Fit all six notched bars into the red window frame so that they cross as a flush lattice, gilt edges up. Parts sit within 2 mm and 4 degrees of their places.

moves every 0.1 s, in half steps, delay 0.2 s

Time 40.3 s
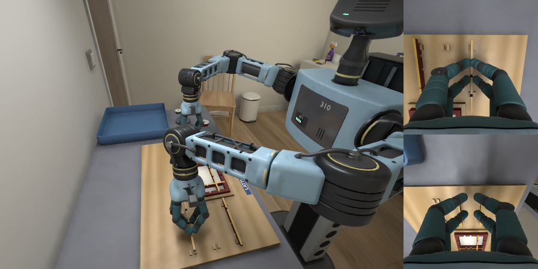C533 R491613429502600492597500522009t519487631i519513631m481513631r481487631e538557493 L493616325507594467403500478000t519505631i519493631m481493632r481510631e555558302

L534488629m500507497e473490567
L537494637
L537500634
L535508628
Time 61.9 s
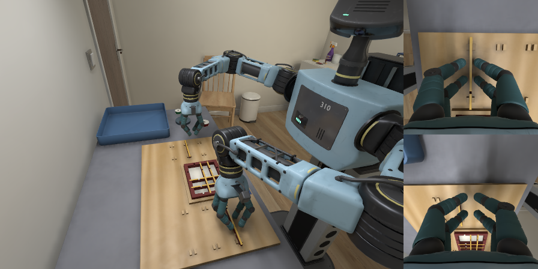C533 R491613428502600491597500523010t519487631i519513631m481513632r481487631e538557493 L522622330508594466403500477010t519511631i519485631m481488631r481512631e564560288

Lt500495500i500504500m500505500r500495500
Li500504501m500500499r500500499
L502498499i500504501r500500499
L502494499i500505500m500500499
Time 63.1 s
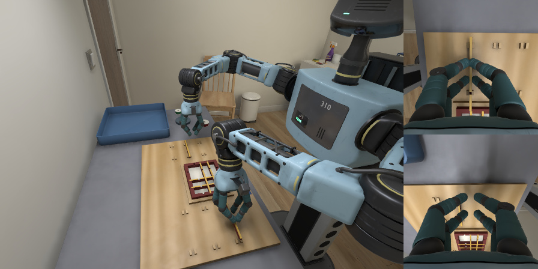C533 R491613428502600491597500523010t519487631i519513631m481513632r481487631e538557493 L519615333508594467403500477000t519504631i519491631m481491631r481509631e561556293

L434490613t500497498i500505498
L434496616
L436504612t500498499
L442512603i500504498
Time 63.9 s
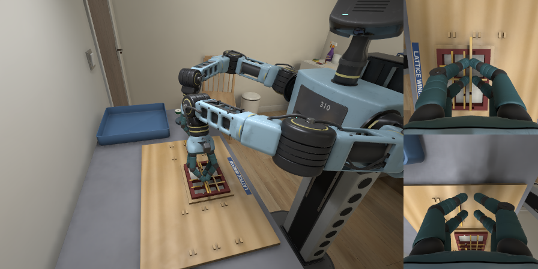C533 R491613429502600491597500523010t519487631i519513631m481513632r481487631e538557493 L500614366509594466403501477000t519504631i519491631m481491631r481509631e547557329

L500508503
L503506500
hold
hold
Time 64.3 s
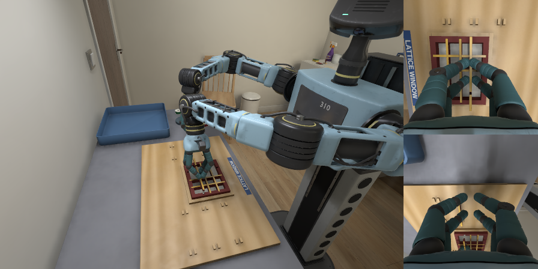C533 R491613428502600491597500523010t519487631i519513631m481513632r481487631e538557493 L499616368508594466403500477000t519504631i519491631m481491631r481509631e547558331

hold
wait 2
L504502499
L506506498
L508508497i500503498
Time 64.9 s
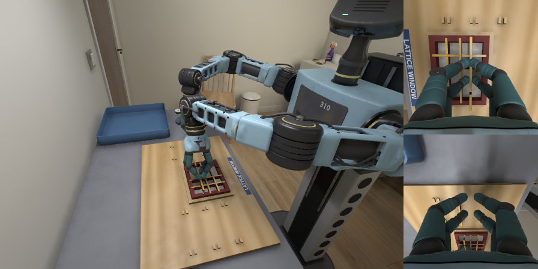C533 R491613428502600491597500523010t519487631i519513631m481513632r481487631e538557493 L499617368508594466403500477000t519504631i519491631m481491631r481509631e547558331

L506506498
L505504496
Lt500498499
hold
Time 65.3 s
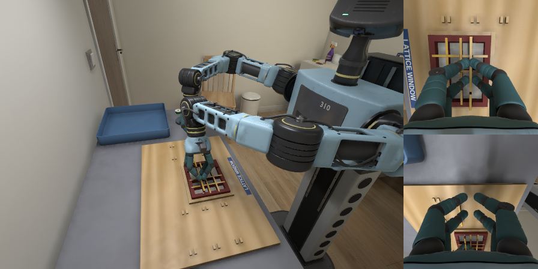C533 R491613428502600491597500523010t519487631i519513631m481513632r481487631e538557493 L499618368508594466403500477000t519504631i519491630m481491631r481509631e547559330

L504502495
hold
L504502495
L504500495t500491495i500514493m500516493r500485493
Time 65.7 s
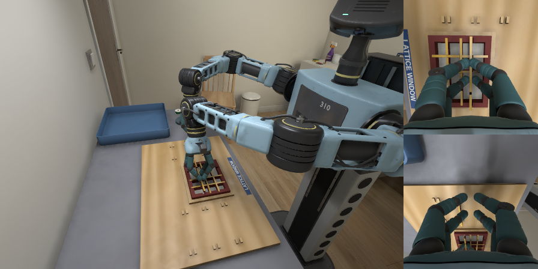C533 R491613429502600491597500523010t519487631i519513631m481513632r481487631e538557493 L499618368508594467403500477000t519504631i519491630m481491631r481509631e547559330

Lt500484490i500525485m500526485r500474485
L503500498t500481488i500529482m500529481r500470481
Lt500482489r500471481
L503502500
L501502502
Li500529483m500528482
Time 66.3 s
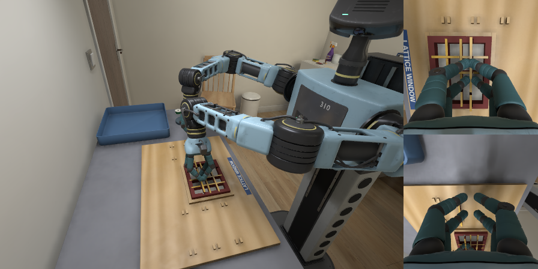C533 R491613429502600491597500523010t519487631i519513631m481513632r481487631e538557493 L499619368508594467403500477000t519502629i519492629m481493630r481508630e547559330

hold
Lt500482489
Li500529482
hold
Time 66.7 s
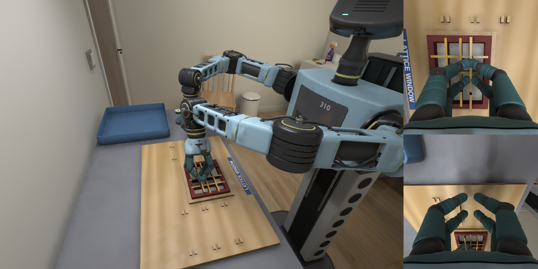C533 R491613428502600491597500523010t519487631i519513631m481513632r481487631e538557493 L499619368508594466403500477000t519502629i519493630m481493630r481508630e547560330

hold
L503502498e499494506
L503506498498502501500t500487493i500521488m500521488r500478488e499498506
L502506496t500494497i500511494m500513494r500487494e498500507
L500504497i500511495m500511495r500488495
L499502498500500500500t500486492i500522487m500522487r500477487
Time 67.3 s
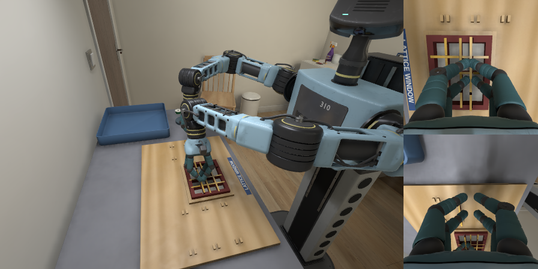C533 R491613428502600491597500523010t519487631i519513631m481513632r481487631e538557493 L499620368508594466403500477000t519503630i519492630m481493630r481508630e547559330

L498502497t500481489i500529482m500529481r500471481
hold
L498502497t500481489
hold
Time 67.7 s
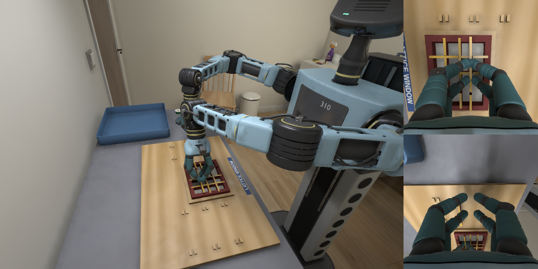C533 R491613428502600491597500523010t519487631i519513631m481513632r481487631e538557493 L499620368508594466403500478000t519502630i519493630m481493630r481507630e547559331

L500502497
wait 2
L503500498
L506502498
L507502500
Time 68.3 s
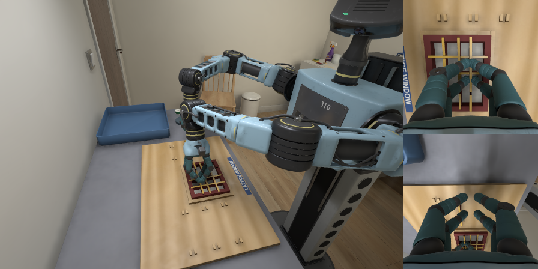C533 R491613429502600491597500523010t519487631i519513631m481513632r481487631e538557493 L498620368508594466403500478000t519502630i519493630m481493630r481507630e547560331

hold
L507500500
hold
hold
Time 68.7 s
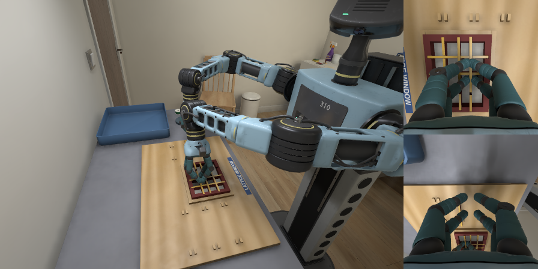C533 R491613428502600491597500523010t519487631i519513631m481513632r481487631e538557493 L499621368508594466403500478000t519502630i519493630m481493630r481507630e547560331

hold
Rt500494501i500506500m500506500r500494500 Lt500486492i500523487m500522487r500478487
Rt500490501i500510500m500510500r500490500 L502500499t500495498i500508497m500508497r500492497
Rt500491500 Lt500501500i500499500m500499500r500501500
L502498499t500503500i500497500m500497500r500503500
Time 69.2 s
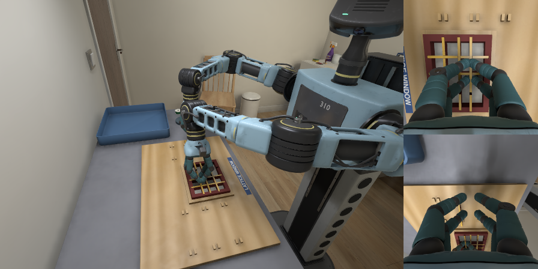C533 R491613428502600491597500523020t519482632i519518632m481518632r481482632e538557493 L499621368508594466403500477000t519503630i519492630m481492630r481508631e547560331

L503494498t500504500i500496500m500495500r500504500
R503500498 L503490498i500499500
R503500490507500502500 L503484498t500502500r500501500
R501502482515500504500 L504478495m500496500
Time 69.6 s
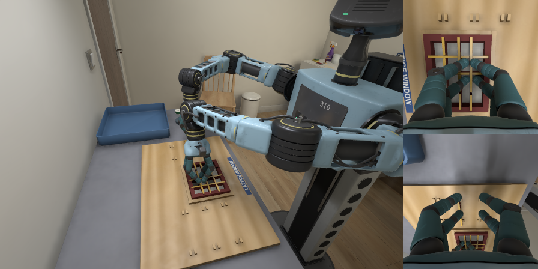C533 R491613428502600491597500523030t519477631i519523631m481523632r481477632e538557493 L499620368508594466403500477002t519507630i519489631m481490630r481512631e547559331

R500506463529500506500 L509470481504500502500t500503500m500498500
R498510447542500509500 L516464458510500503500t500504500i500499500m500501500
R498514434550500513500 L529464421518500504500t500504501m500501501
R500514430552500514500 L543468386526500505500t500503501i500498500r500501500e545478345
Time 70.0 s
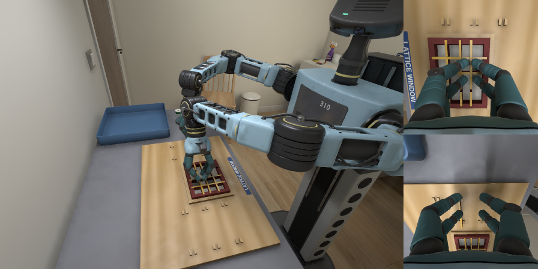C533 R491614426500600501597500523030t519477631i519523632m481523632r481477632e535556490 L499617367507594467403500478004t519509630i519489631m481487630r481512631e547558329

R503512440544500512500 L554474361532500506500e573486319
R503508458533500511500 L561480348535500507500e599498315
R502504476 L563484346535500507500e617512329
L559488354533500508500e625520353
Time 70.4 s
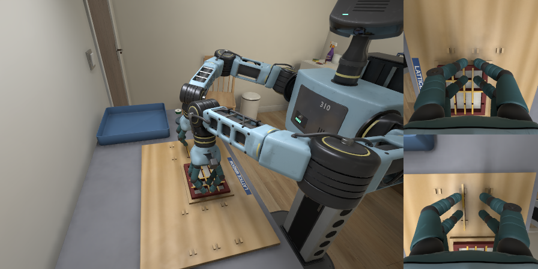C533 R490616416494596528597499522030t519477631i519523631m481523632r481477632e526553471 L505612349504598481402499478009t519512631i519487631m481487631r481513631e553555307

R503500498 L548490383526500505500e607516396
L536494414520500503500
L522496452
L511496477
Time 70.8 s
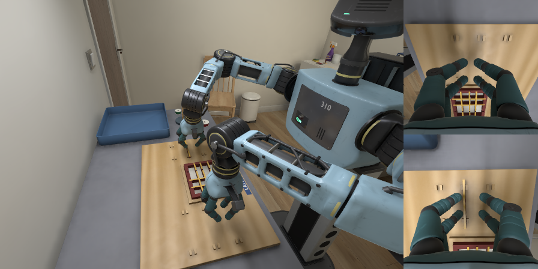C533 R490617414492594533597500523030t519477631i519523631m481523632r481477632e524552466 L514610326499600500402499478009t519513631i519487631m481487631r481513631e575557279

R500500503502500499500
hold
hold
R503498500 L503500500
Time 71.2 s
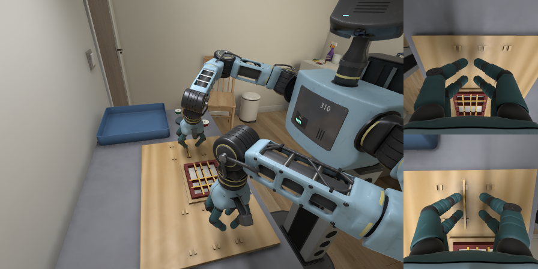C533 R490617414492594533597500523030t519477631i519523631m481523632r481477632e524553465 L515610323499600502402500478009t519513631i519487631m481487631r481513631e578557277

R501504492500496500500t500505500i500494500m500494500r500506500
R496512478500492500500
R493520468500490500500t500505500i500494500m500494500r500506500
R492524466498490501500t500505500i500494500m500494500r500506500
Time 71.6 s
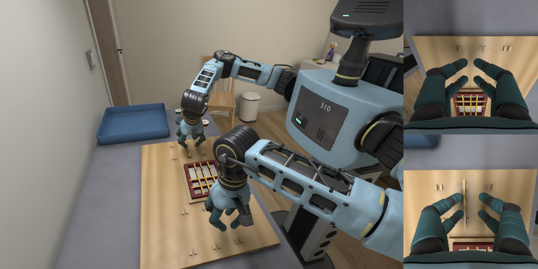C533 R490617413492594533597500523025t519479631i519520632m481521632r481479632e524553465 L515610323500600502402500478009t519513631i519487631m481487631r481513631e578557277

R493522473498492501500t500505500i500494500m500494500r500506500
R496520485t500505500i500494500m500494500r500506500
R501514494t500505500i500494500m500494500r500506500
Rt500505500i500494500m500494500r500506500
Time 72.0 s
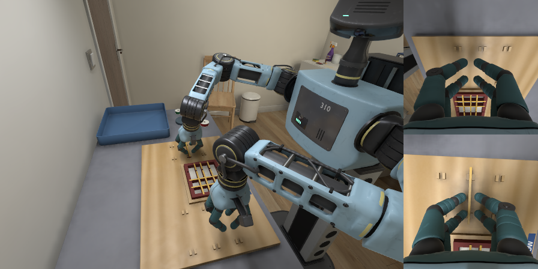C533 R488621408491594533596500528012t519486631i519513632m481514632r481487632e523554460 L515610322500600502402500478009t519513631i519487631m481487631r481513631e578557277

Rt500505500i500494500m500494500r500506500
Rt500505500i500495500m500495500r500507500
Rt500502500i500498499m500497499r500503499
Rt500505497i500491495m500489494r500511494
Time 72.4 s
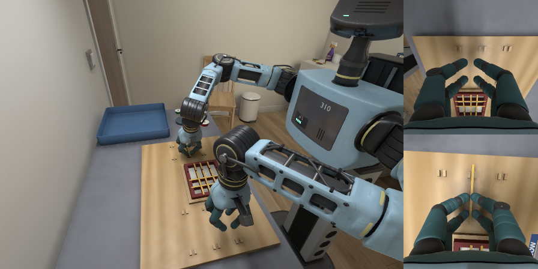C533 R488621407490594532596501529000t519492631i519506632m481509632r481490633e522555459 L515610323500600502402500478009t519513631i519487631m481487631r481513631e578557277

Rt500506496i500489494m500487493r500513493
R502500503i500489495m500487494r500514494
R504494502t500501499i500496498m500494497r500507497
R504488502i500497499m500494498
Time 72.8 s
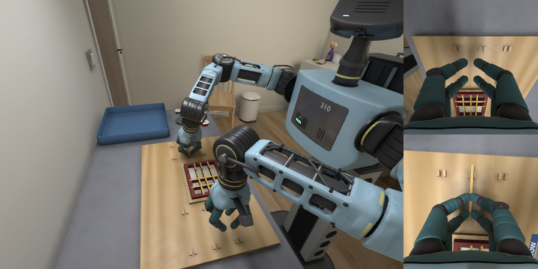C533 R488622407490594532596500529000t519493630i519505631m481507631r481490631e522555459 L515610323500600502402500478009t519513631i519487631m481487631r481513631e578558277

R504476499500496500500
R505464494500486500500i500497498
R511458482500466500500i500497498
R517460465500438500500
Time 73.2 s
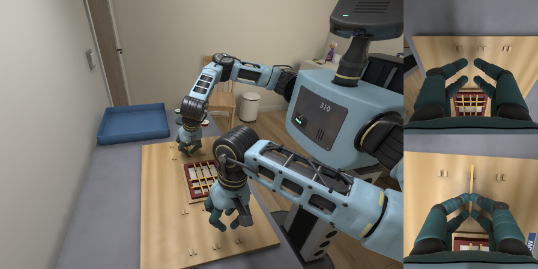C533 R488619407490594532595500530000t519492630i519505631m481507632r481490631e523554460 L515610323500600502402500478009t519513631i519487631m481487631r481513631e578558277

R525468449500412500500e504474495
R532478436500392500500
R538488430501380502500
R540494426500374500500
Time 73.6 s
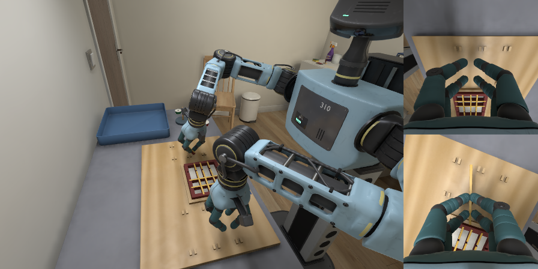C533 R491613401479594527579500561000t519492630i519505630m481507632r481490631e523551459 L515610323500600502402500478009t519513631i519487631m481487631r481513631e578557277

R541500425500376500500
R542506426500382500500
R540512436500398500500
R532516449498422501500
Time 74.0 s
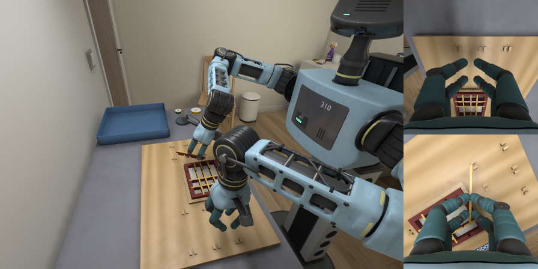C533 R497613387466594505514499599000t519492630i519505630m481507632r481490631e523550459 L515610323500600502402500478009t519513631i519487631m481487631r481513631e578557277

R522516466497450500500
R513514483
R506512495
R503508500
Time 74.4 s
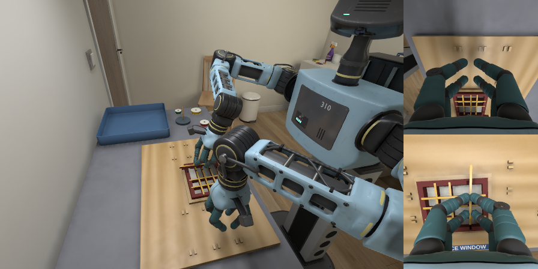C533 R501615379466594493479500598000t519492630i519505630m481507632r481490631e523551459 L515610323500600502402500478009t519513631i519487631m481487631r481513631e578557277

hold
R501502502500500500500
hold
hold
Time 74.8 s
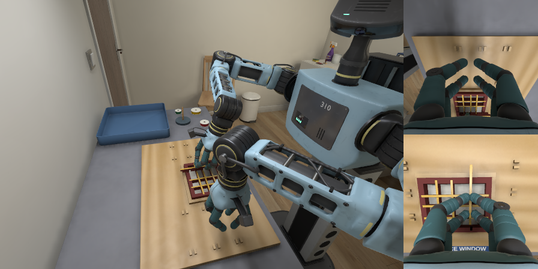C533 R501617379467594492477500597000t519492630i519505630m481507632r481490631e523552459 L515610323500600502402500478009t519513631i519487631m481487631r481513631e578557277

hold
hold
hold
R502500503
hold
R501500504
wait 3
R504500505500496500500
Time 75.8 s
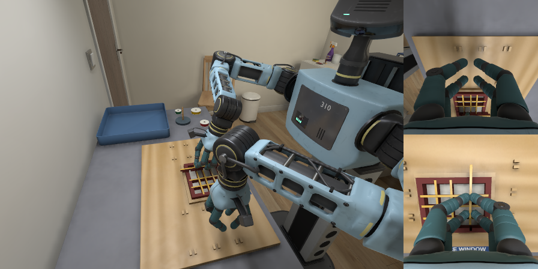C533 R501617380467594492477500597000t519492630i519505630m481507632r481490631e523552459 L515610323500600502402500478009t519513631i519487631m481487631r481513631e578557277

R503504508500494500500
R503506508
R502506506
R501504502
R500504500r500507498
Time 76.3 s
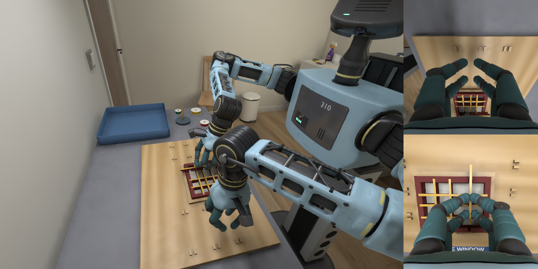C533 R501617380467594491475500597000t519492630i519505630m481507632r481490631e523553461 L515610323500600502402500478009t519513631i519487631m481487631r481513631e578557277

R498504501
hold
R497504502
hold
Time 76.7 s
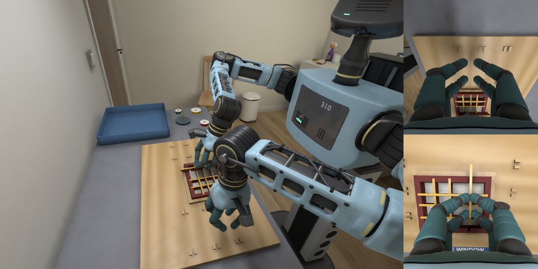C533 R501618380467594491475500597000t519492630i519505630m481507632r481490632e523553460 L515610323500600502402500478009t519513631i519487631m481487631r481513631e578557277

R496502501
hold
R500504500500500503500
R504504502
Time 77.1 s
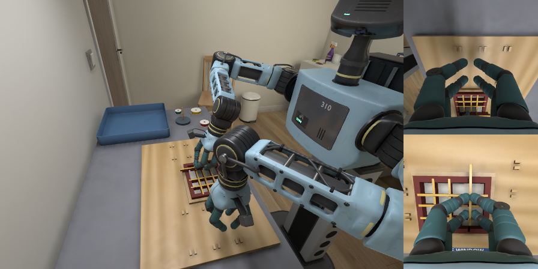C533 R501618380467594491475500597000t519492630i519505630m481507632r481490632e523553460 L515610323500600502402500478009t519513631i519487631m481487631r481513631e578557277

R507506502
hold
hold
Rm500494497
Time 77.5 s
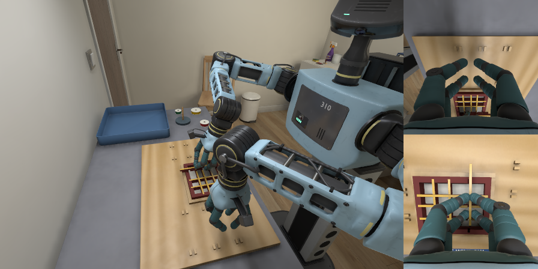C533 R501619380466594491475500597000t519492630i519505630m481507632r481490632e523553460 L515610323500600502402500478009t519513631i519487631m481487631r481513631e578557277

Rt500508496i500487493m500484491r500518491
Rt500515492i500476485m500473483r500528483
Rt500519489i500472481m500470479r500532479
Rt500518490i500473482m500470480
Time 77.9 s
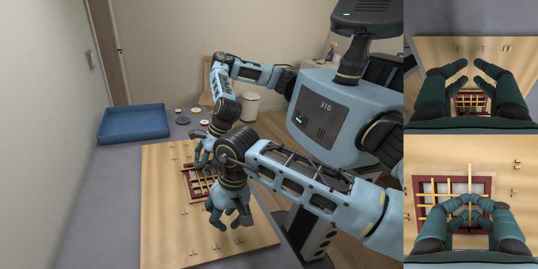C533 R501619380466594491475500597000t519493629i519504630m481506631r481491631e523553460 L515610323500600502402500478009t519513631i519487631m481487631r481513631e578557277

R501498502500500497500r500531480
R501494502501502492500
R501492502501504492500
R503496500
R501500502500502497500
hold
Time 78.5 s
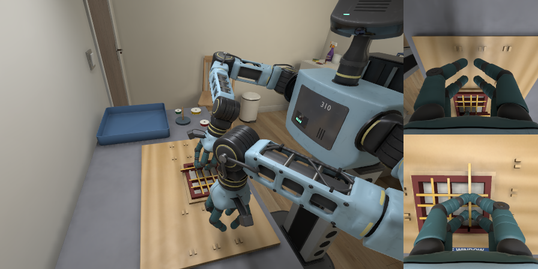C533 R501618380469595492476500597000t519494629i519504629m481506631r481491631e523553460 L515610323500600502402500478009t519513631i519487631m481487631r481513631e578557277

R498502501
hold
R497500500
R497500500
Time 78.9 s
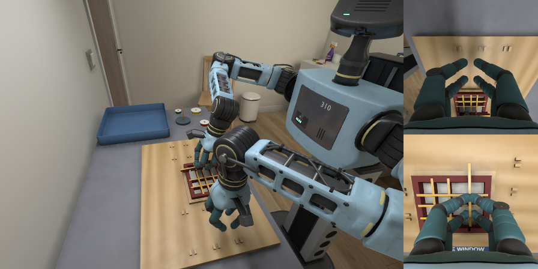C533 R501618380470595493476500597000t519494629i519504629m481506631r481491631e523553460 L515610323500600502402500478009t519513631i519487631m481487631r481513631e578557277

R497500500
R497502500e501492494
Re501492494
R504502502
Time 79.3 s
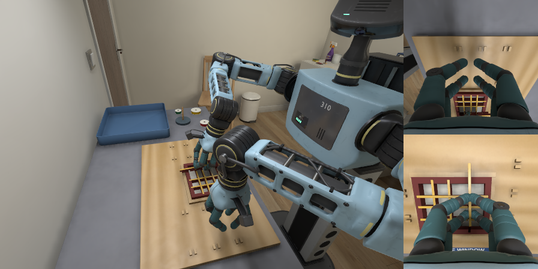C533 R500618380470595493476500597000t519494629i519504629m481506631r481491631e523553460 L515610323500600502402500478009t519513631i519487631m481487631r481513631e578557277

R506502505
R506504505
R505504504
hold
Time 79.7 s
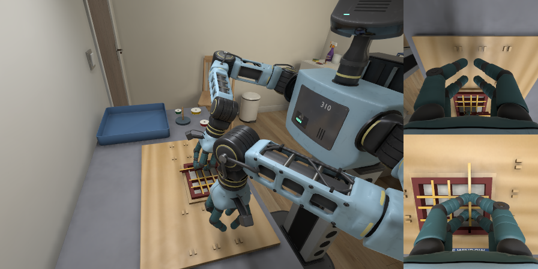C533 R500619380470595492476500597000t519494629i519504629m481506631r481491631e523552459 L515610323500600502402500478009t519513631i519487631m481487631r481513631e578557277

hold
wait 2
R504496502502502496500
R505494504502502493500
hold
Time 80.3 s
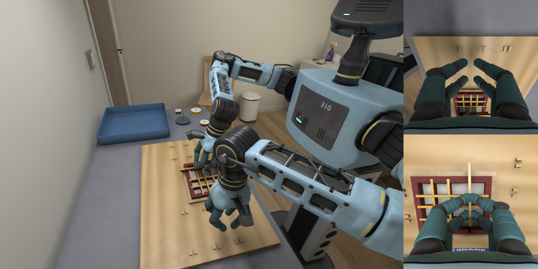C533 R501619380469595492476500597000t519494629i519504629m481506631r481491631e523552459 L515610323500600502402500478009t519513631i519487631m481487631r481513631e578557277

R504500502
R501502502
R500502500
R497502500
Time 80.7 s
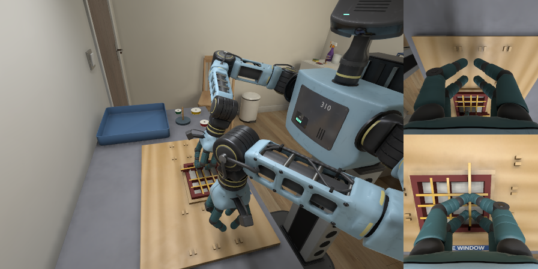C533 R501618381472596494477500597000t519494629i519504629m481506631r481492631e523552459 L515610323500600502402500478009t519513631i519487631m481487631r481513631e578557277

R496502501
R496502501
R496502501
R496502501
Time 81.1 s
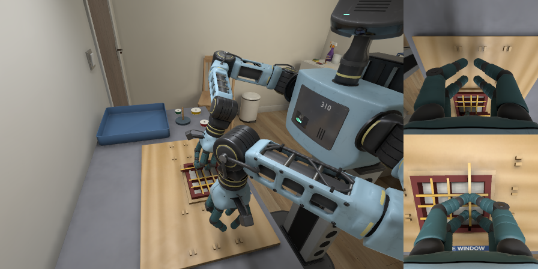C533 R501619380472596494477500597000t519494629i519504629m481506631r481491631e523552459 L515610323500600502402500478009t519513631i519487631m481487631r481513631e578557277

hold
R501502502
R507504502
hold
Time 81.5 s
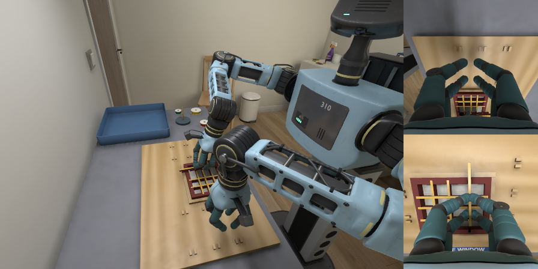C533 R500619380472596493477500597000t519494629i519504629m481506631r481491631e523552459 L515610323500600502402500478009t519513631i519487631m481487631r481513631e578557277

R508506504
hold
hold
hold
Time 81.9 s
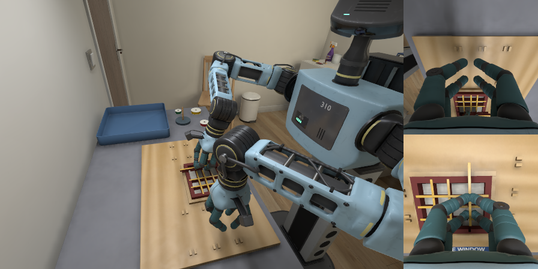C533 R501619380471596493477500597000t519494629i519504629m481506631r481491631e523552459 L515610323500600502402500478009t519513631i519487631m481487631r481513631e578557277

R504498502
R505494504
R506496505
R505500504500500497500
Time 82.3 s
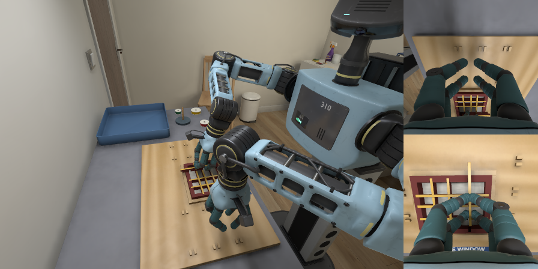C533 R501619380471596493477500597000t519494629i519504629m481506631r481492631e523552459 L515610323500600502402500478009t519513631i519487631m481487631r481513631e578557277

R501502502
hold
R497502500
R496502501
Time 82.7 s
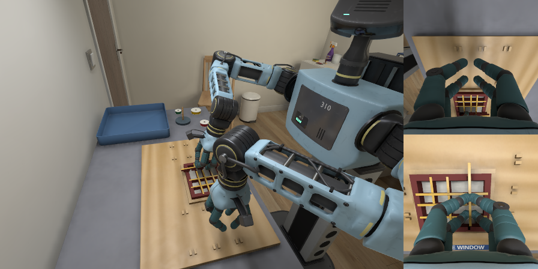C533 R502618381472596493477500597000t519494629i519504629m481506631r481492631e523552459 L515610323500600502402500478009t519513631i519487631m481487631r481513631e578557277

R494502499
R494502499
R496502501
R496502501
